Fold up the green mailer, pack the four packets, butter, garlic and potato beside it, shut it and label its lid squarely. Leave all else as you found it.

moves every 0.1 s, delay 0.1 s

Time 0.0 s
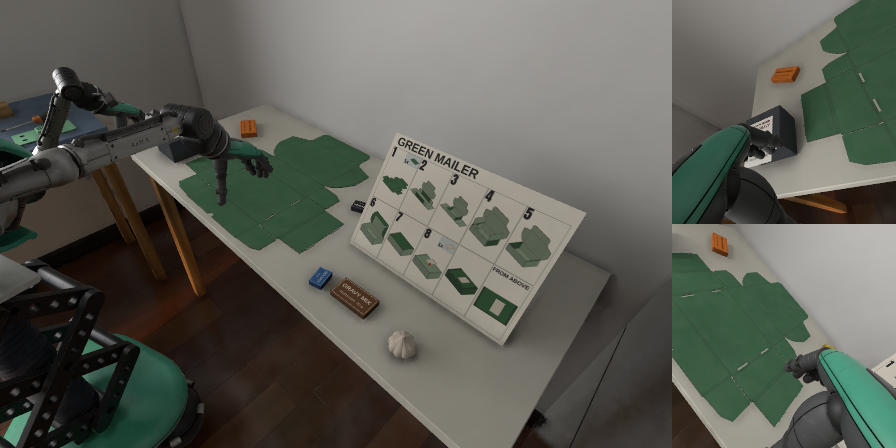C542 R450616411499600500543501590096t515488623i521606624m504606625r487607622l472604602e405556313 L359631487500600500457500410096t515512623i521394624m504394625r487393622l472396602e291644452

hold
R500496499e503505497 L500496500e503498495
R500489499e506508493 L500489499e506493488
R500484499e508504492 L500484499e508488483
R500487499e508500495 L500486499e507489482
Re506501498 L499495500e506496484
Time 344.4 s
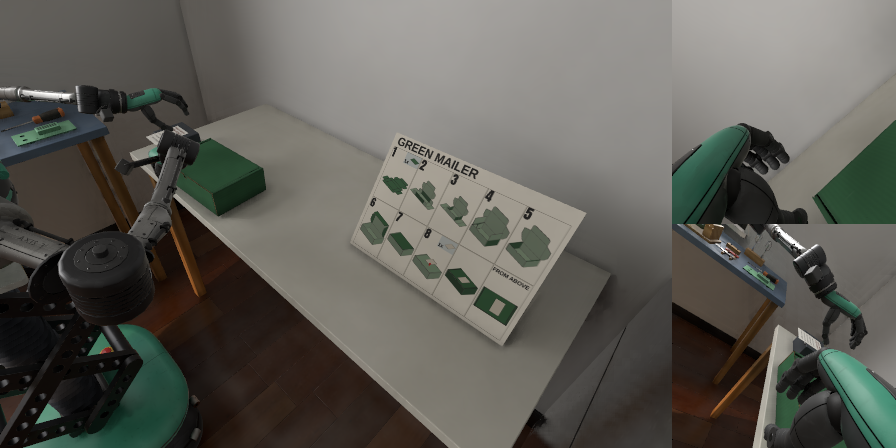C542 R397634436482597518441474577036t515521624i521572626m504573625r488573622l472575609e429594327 L383625507550581530431559459054t515488625i521419626m504419626r487418621l472416609e256600494

hold
Lt500503500i500496501m500505498r500502500
Lt500510501i498489501m500518489r501515495l501507500
R500500500 Lt500515501i496481500m501531472r502536477l504529493
Lt500516499i495482498m502531461r502538458l507543473
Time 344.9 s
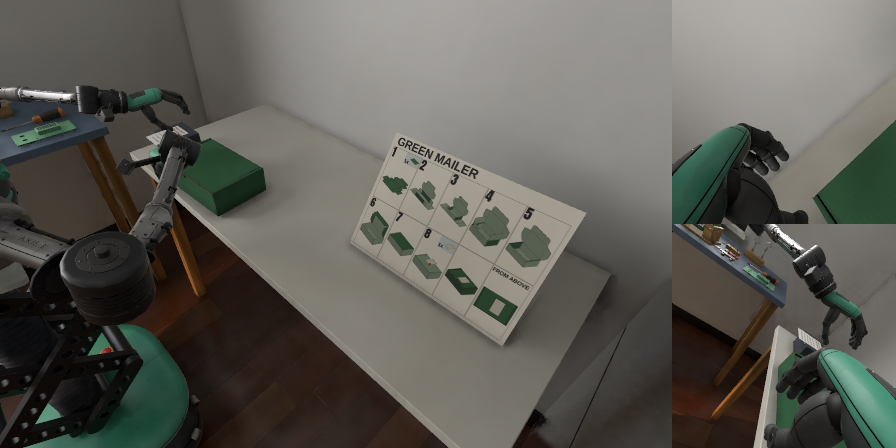C542 R397633436481597518441474576036t515521624i521572626m504573625r488573622l472575609e429594327 L383625507550581531431559458058t515495625i520410627m504432618r488428618l473421609e256600494

Lt500514498i496490498m502518464r500524458l505533458
Li498495498m501506479r500505472l502514464
Lt500505498r501501490l500502478
Lm500500497
Lt500501500m500500498r501500498l501500496
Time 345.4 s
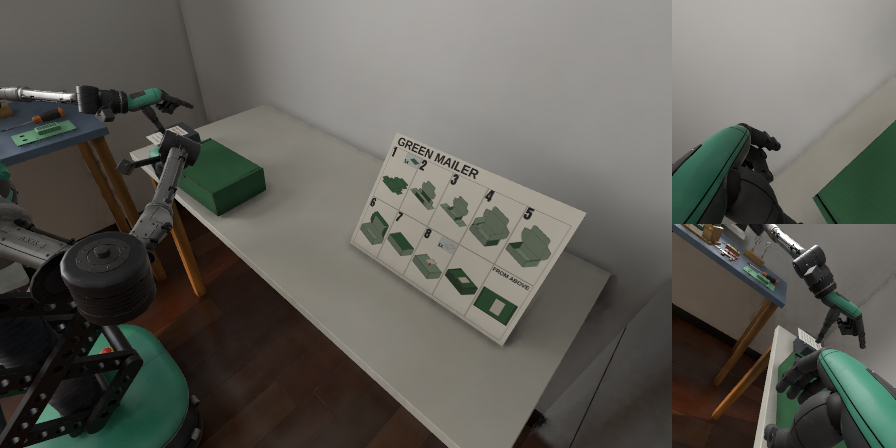C542 R397634436481597518441474577036t515521624i521572626m504573625r488573622l472575609e429594327 L383625507550581530431559458071t515511623i515395624m506456576r490460570l478462562e256600494

Lr501500498
Lr500500498
Lr500500498
hold
Lr500500498 B499500506
Lr500500499 B497500520
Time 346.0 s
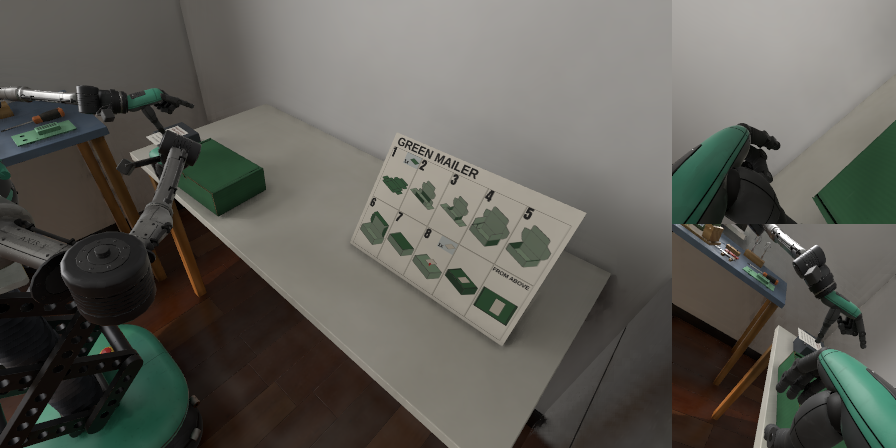C542 R397634437481597518441474576036t515521624i521572626m504573625r488573622l472575609e429594328 L383625507550581531431559458072t515512623i515394624m506456574r490460567l479461560e256600494

B494499538
B491498552
B490498559
B490498559
B491498551
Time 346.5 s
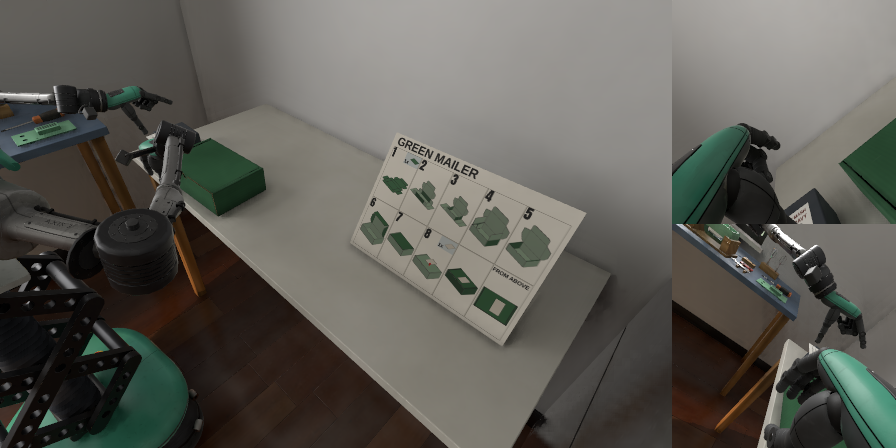C542 R384633446479597515429474566036t515521624i521572626m504573625r488573622l472575609e434594346 L359625514545581538439559447072t515512623i515394624m506456574r490460567l479461560e234600478

B494499537
B498499518
hold
hold
hold
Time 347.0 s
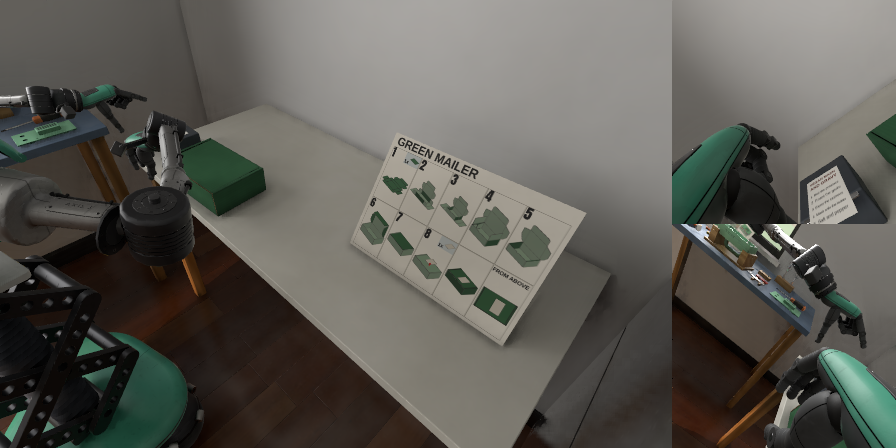C542 R378634451477597513424474559036t515521624i521572626m504573625r488573622l472575609e436594353 L346625516541581542443559442072t515512623i515394624m506456574r490460567l479461560e227600471

hold
hold
hold
hold
hold
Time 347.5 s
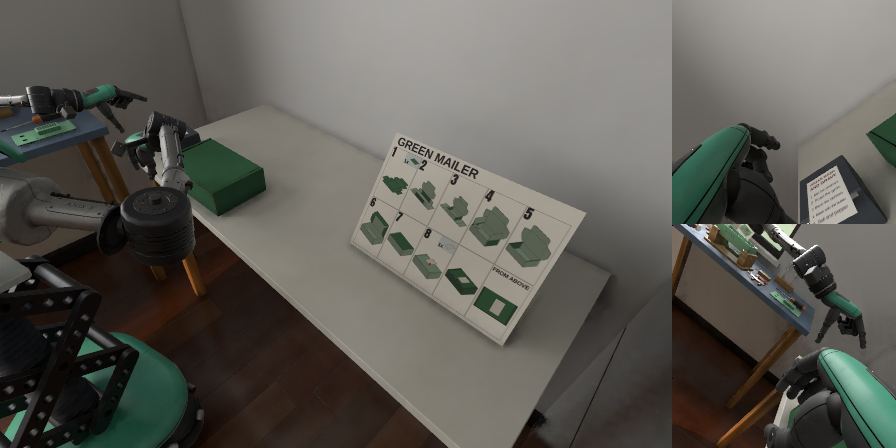C542 R377634451477597513424474559036t515521624i521572626m504573625r488573622l472575609e436594353 L346625516541581542443559442072t515512623i515394624m506456574r490460567l479461560e227600471

hold
hold
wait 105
L501512502506500493500t500498501i500509502e498517493
L502525504513500487500t500492501i500514502e497537484
L502533504516501484500t500488501i500516501e499551476
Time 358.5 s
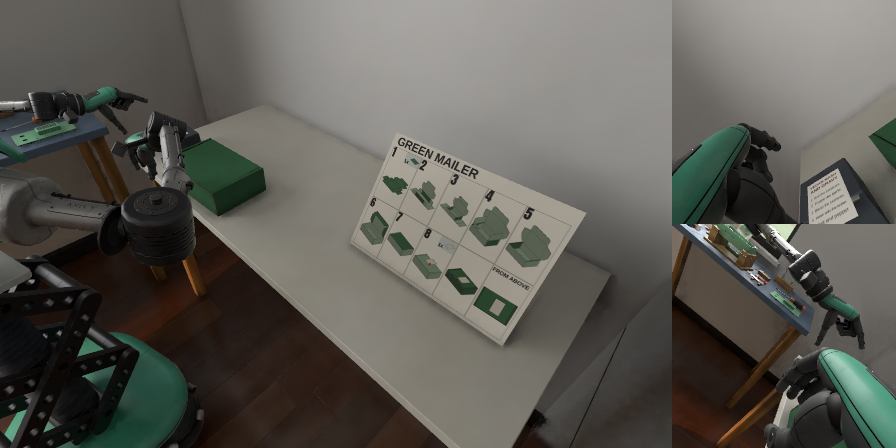C542 R378634451477597513424474559036t515521624i521572626m504573625r488573622l472575609e436594353 L347629517548573549449568448065t515510624i515403625m506456574r490460567l479461560e226607469

L501534504515501485500t500487501i500512500e503553471
L500538502513500487500i500511500e507553467
L501537502511500489500i500512500
L505530504508500492500t500497498i500512500
L509519508505500495500t500492499i500511500
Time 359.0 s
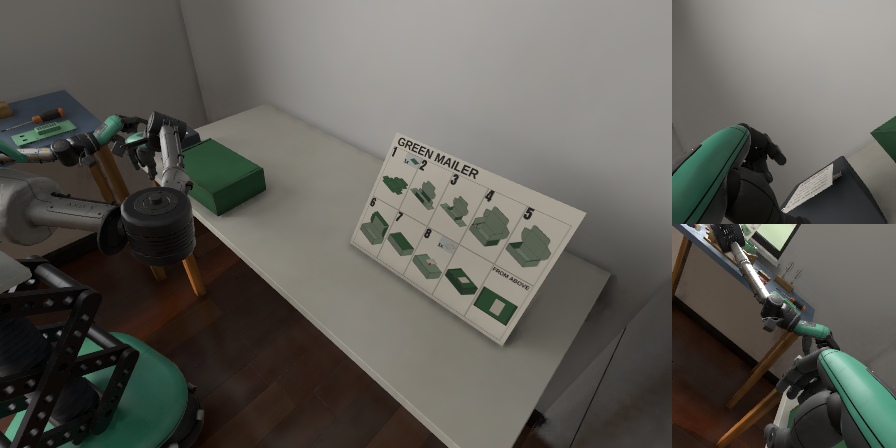C542 R378634451477597513424474559036t515521624i521572626m504573625r488573622l472575609e436594353 L348646520561549562465587465041t515496625i515423625m506456574r490460567l479461560e230630455

L512508511t500490500i500505500
L511500511t500489500i500504500
L507494507t500489500
L502493503t500489500i500505500
L500496499t500489500i500505500
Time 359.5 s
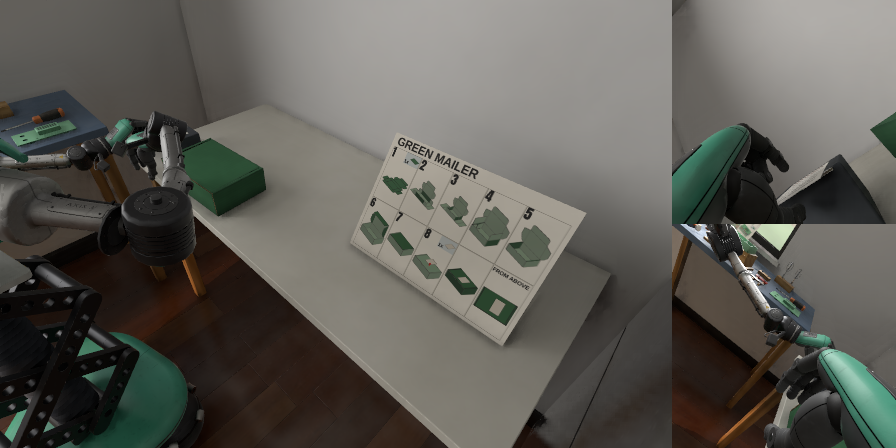C542 R378634451477597513424474559036t515521624i521572626m504573625r488573622l472575609e436594353 L353646524562547563467588466021t515480624i515431626m506456574r490460567l479461560e236633456

L499501498t500498499i500505499r500499499l500500499
L498503498t499500500i500501500
L498503499t500496500i500505500
Lt500496500i500503500
Lt500495500i500505500
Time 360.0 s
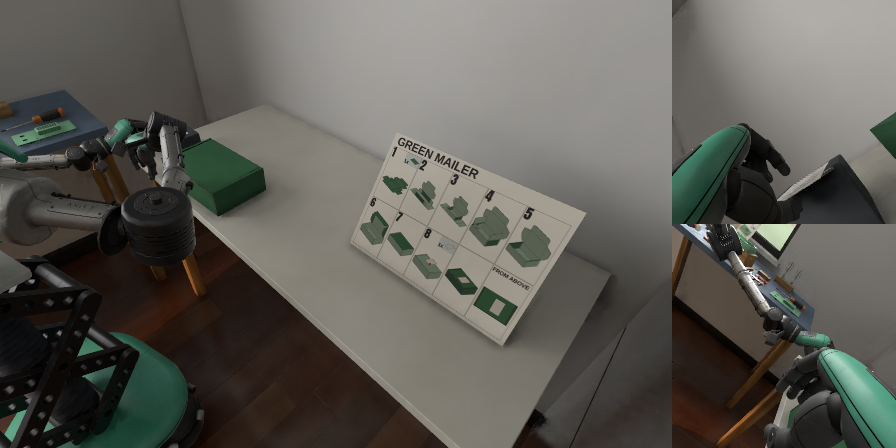C542 R378634451477597513424474559036t515521624i521572626m504573625r488573622l472575609e436594353 L352647523562547563467588467011t515473624i516437625m506456574r490459566l479461559e235633455

Lt500495500i500505500
hold
Lt500496500i501505500
Lt500496500i501505500
Lt500496500i501505500
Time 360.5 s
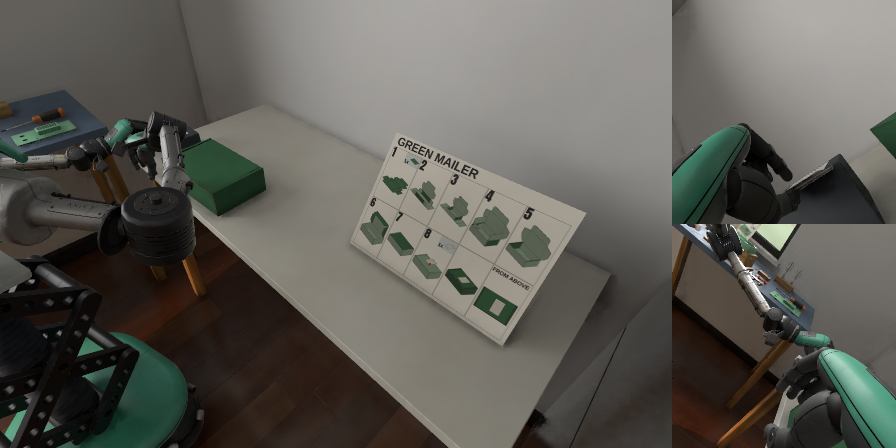C542 R378634451477597513424474559036t515521624i521572626m504573625r488573622l472575609e436594353 L352647523562547563467588466002t515467624i516444626m506456574r490459566l479461559e235633455

Lt499495500i500505500
Lt500495500i500504500
Lt500495500
L500498500t500495500
Lt500496498i501506498
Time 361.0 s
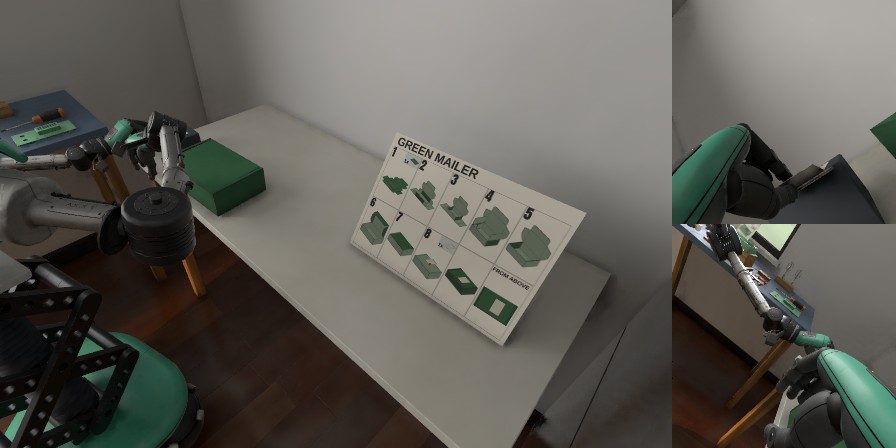C542 R378634451477597513424474559036t515521624i521572626m504573625r488573622l472575609e436594353 L352647523562547563467588466000t515461625i516448626m506456574r490459566l479461559e235633455

L500497500t501490496i502513495m500500497r500500498l500499498
L500497500t502485493i504519492r500500497l501500497
L500496500t502484494m500500497l501500497
L500496500t502484494i503517493m500500497r500500497l501500497
L501493500m500500497r500500497
